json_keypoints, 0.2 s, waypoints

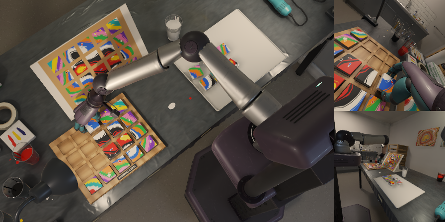R 470 500 51, 0 -1 -100, -13 99 -1, 45, tips 15 16 124, 24 76 125, 6 76 125, -10 43 56, -22 42 51. Base. Camera -64 463 1448, 29 -17 -94, -51 -86 0
{"arm": {"points": [470.2, 500.9, 171.4, 474.7, 467.8, 51.6, 466.1, 532.5, 51.2], "thumb": [14.7, 16.0, 124.3], "index": [23.9, 76.2, 125.3], "middle": [6.4, 76.3, 125.2], "ring": [-10.4, 43.1, 55.9], "little": [-22.3, 42.0, 50.9]}, "base": [0.0, 0.0, 0.000]}

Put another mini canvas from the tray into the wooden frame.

{"arm": {"points": [470.2, 500.5, 166.5, 473.7, 475.4, 46.6, 467.1, 525.4, 46.5], "thumb": [16.0, 30.1, 122.2], "index": [22.6, 68.6, 124.2], "middle": [6.2, 68.6, 123.9], "ring": [-10.8, 42.6, 55.7], "little": [-21.7, 41.6, 50.8]}}
